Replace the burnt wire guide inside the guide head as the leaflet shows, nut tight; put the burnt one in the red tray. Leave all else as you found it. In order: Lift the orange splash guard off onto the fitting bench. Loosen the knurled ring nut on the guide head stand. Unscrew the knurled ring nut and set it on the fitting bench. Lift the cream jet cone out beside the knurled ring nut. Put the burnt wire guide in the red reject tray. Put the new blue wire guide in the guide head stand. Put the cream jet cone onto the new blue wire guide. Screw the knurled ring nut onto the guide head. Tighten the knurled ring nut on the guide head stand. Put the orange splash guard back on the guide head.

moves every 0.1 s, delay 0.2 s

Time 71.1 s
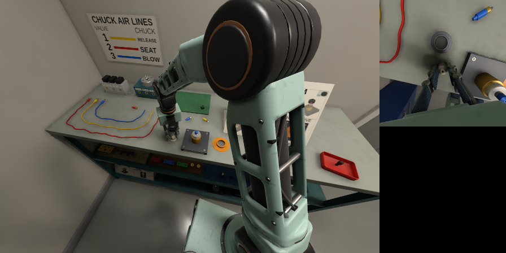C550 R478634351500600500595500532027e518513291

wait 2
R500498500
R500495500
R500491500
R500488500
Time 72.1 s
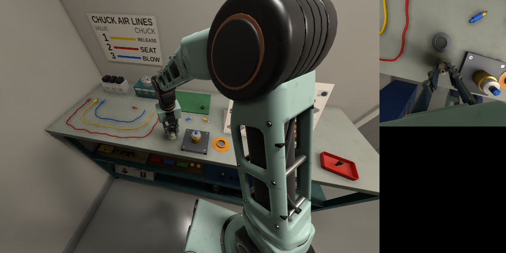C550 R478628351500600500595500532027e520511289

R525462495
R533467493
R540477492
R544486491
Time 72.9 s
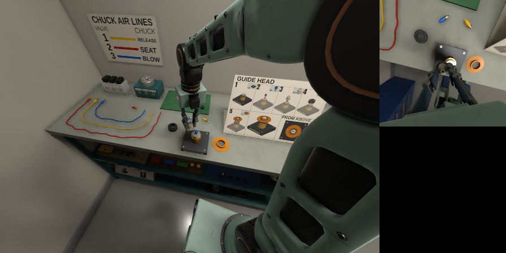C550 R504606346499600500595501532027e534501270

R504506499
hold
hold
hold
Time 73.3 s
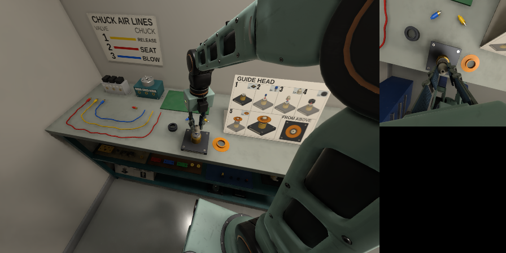C550 R508609345500600500595500532027e534501270

hold
R500502500
R500504500
R500505500
R500505500
R500505501
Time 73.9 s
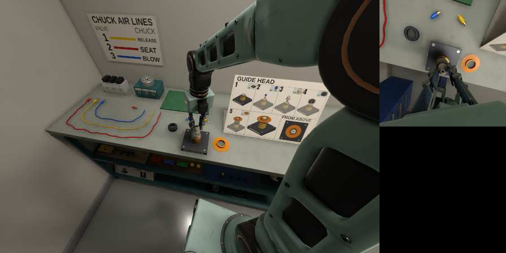C550 R508610345500600500595500532027e534502270

R500504501
R500504500
R500504500
R500505500
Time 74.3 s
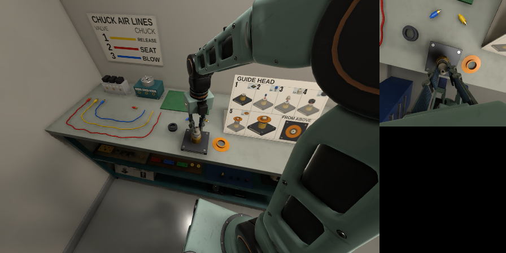C550 R508612345500600500595500532027e534502271

R500505500
R500505500
R500505500
R500504500
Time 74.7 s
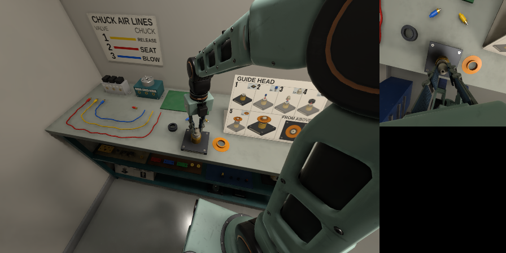C550 R508614345500600500595500532027e534502272

R500503499
hold
hold
R500501500
R500501500500500500519
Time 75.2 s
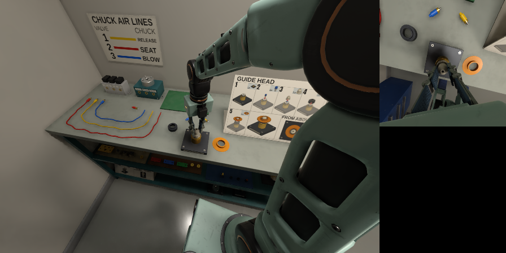C550 R508615346500600500595500532027e533502273

hold
hold
R500499500
hold
hold
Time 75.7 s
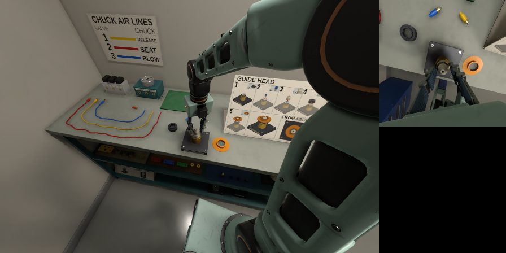C550 R508615345500600500595500532046e533502272

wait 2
R500496500
R500490500
R500481499
R498475501500500500524
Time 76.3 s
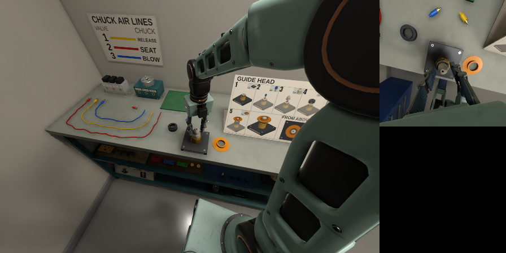C550 R508614345500600500595500532046e534502272

R487476509
R475484519
R465494526
R461502529
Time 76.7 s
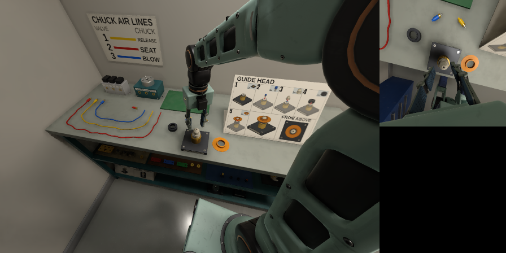C550 R504604348500600500595500532058e533502273

R460510529
R461517528
R466525525
R472531522
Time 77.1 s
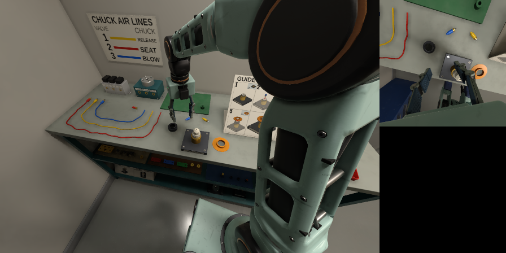C550 R488606361501600499595500532070e524510288

R480533515
R489530508
R496522504
R499515502
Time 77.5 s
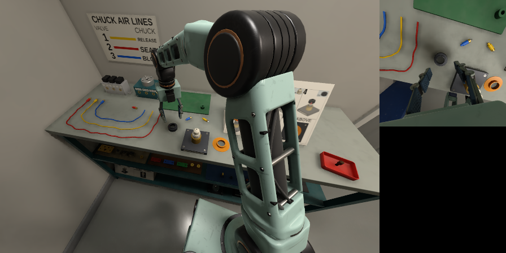C550 R478617368501600499595500532070e519517297

R500507500
hold
hold
hold
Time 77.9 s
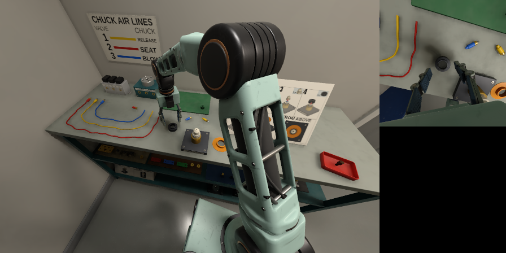C550 R476625369500600500595500532070e517519299

R500505500e496501499
R500510500
R500515500
R500517500
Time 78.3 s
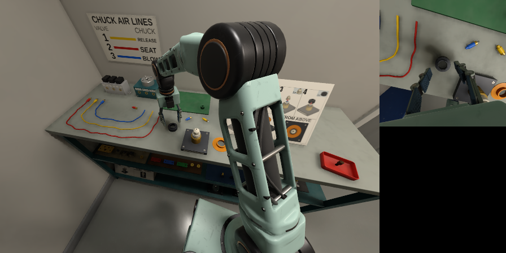C550 R476625369500600500595500532070e516519299

R500517500
R500514500
R500509500
R500505500
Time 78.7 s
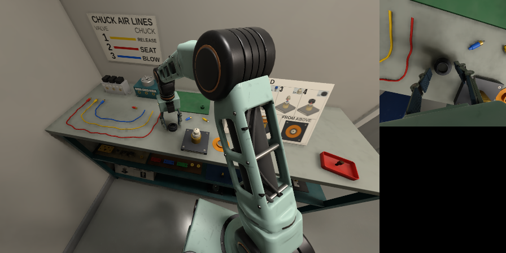C550 R476632369500600500595500532070e515521301

R500502500
R500501500
R500500500500501500469
hold
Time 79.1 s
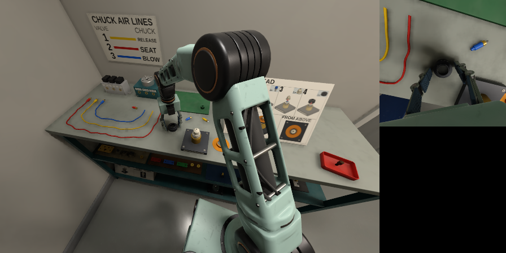C550 R476635369500600500595500532070e515522302

hold
hold
hold
hold
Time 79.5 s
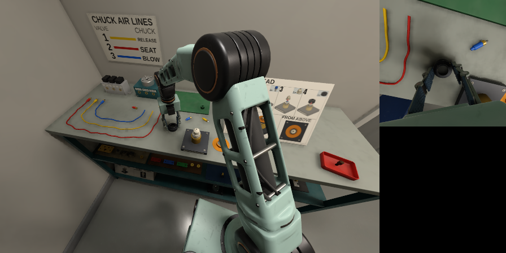C550 R476635369500600500595500531053e514522302

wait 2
R500498500
R500495500
R500491500
R500486500500496500500
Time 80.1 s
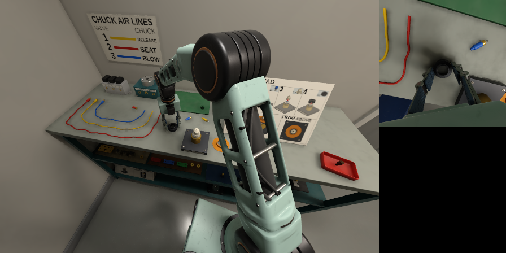C550 R476634369500600500595500532053e515522302

R501479500500478500500
R503473498500459500500
R507465495500450500500
R512460491500448500500
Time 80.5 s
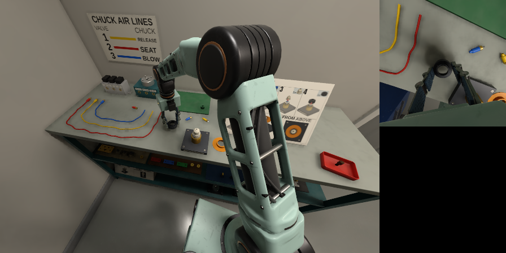C550 R477627369500600500585500552053e517520301

R520459485500448500500
R527464480500449499500
R532471476499449499500
R536477473499448499500
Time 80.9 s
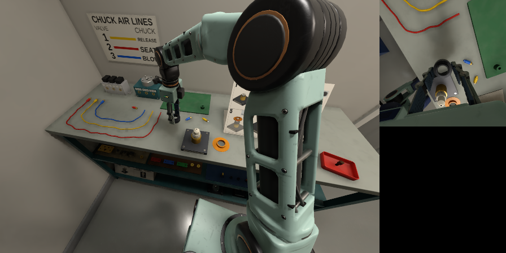C550 R483611364499600501524499597053e526513294

R539486471499448499500
R539494471499448499500
R534504475499448499500
R527512480499447499500
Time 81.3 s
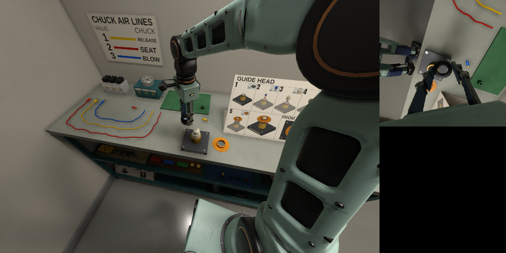C550 R501602351499600500440499580053e539503276

R514518489500448499500
R505519497500448499500
R501515500500448499500
R500509500500452500500
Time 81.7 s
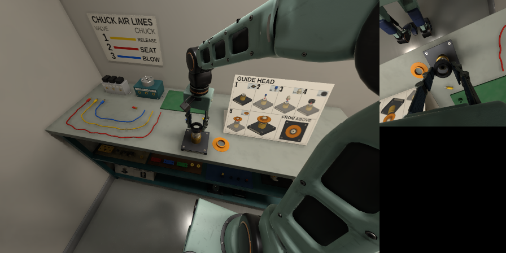C550 R508609345500600500401500513053e541502272

R500504500500470500500
hold
R500500500500499500500
R500499500
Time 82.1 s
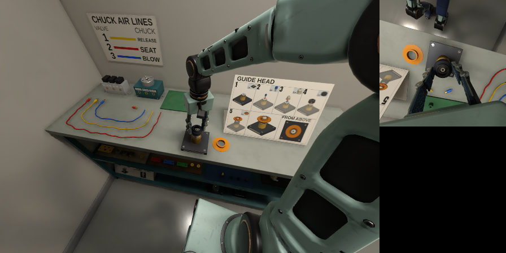C550 R508612345500600500405500468053e543502274

R500500500500499500500
R500502500500496500500e504501504
R499503499500494500500e511502507
R500504499500493500500e515504509
R500504500500493500500e515505509
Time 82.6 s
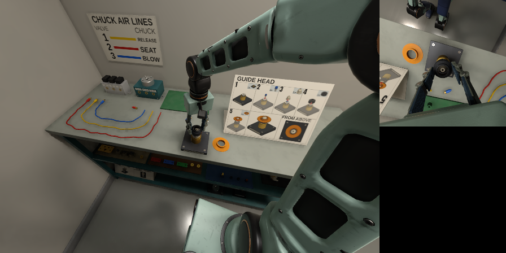C550 R508612345500600500406500465053e544503275

R500504500500495500500e510504507
R500504500e504502504
R500504500
R500504500
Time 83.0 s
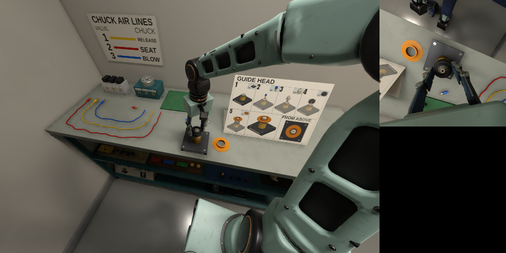C550 R508614345500600500410500456053e549504278

R500504500
R500504500
R500504500
R500503500
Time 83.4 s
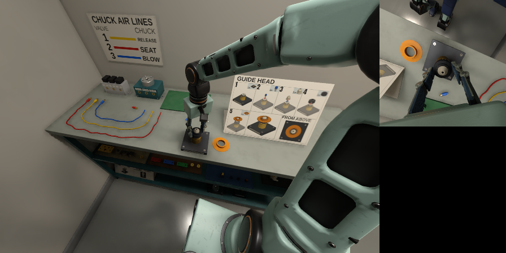C550 R508616345500600500410500456053e550505279

hold
hold
R500502500500524500500
R500502500500548500500
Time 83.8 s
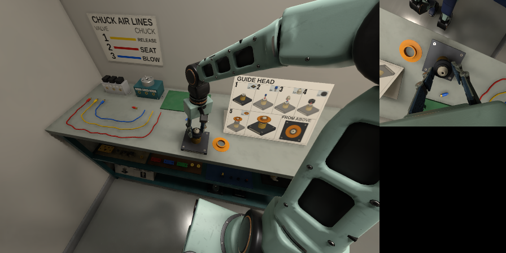C550 R508617345500600500410500456053e550505280

R500502500500557501500
R500502500500559501500
R500502500500559501500
R500502500500559501500
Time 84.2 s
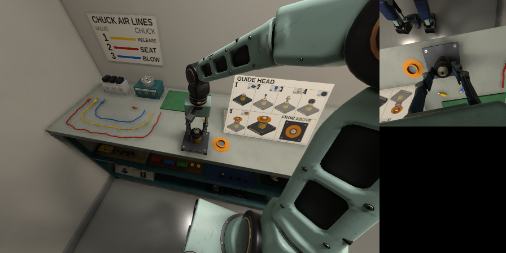C550 R508617345500600500402500522053e547504279

R500502500500558500500
R500502500500558500500
R500502500500558501500
R501502500501559501500
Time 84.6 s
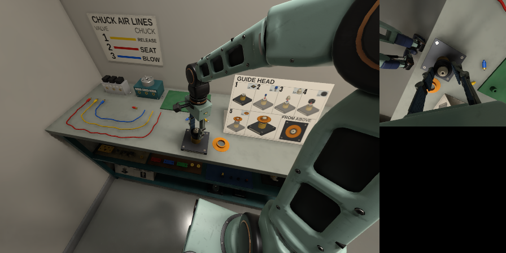C550 R508617345500600500464500593053e542503277

R501502500501558500500
R501502500500558500500
R501502500500558500500
R501502500500558500500
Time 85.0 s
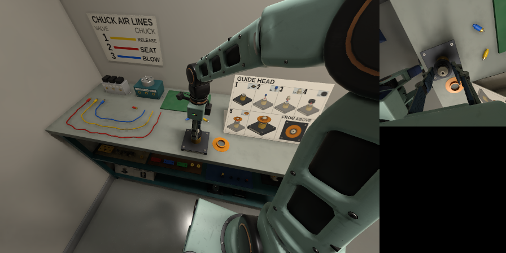C550 R508617345500600500549500587053e540503276

R501502500500559500500
R501502500500558500500
R501502500500558500500
R501502500500559500500
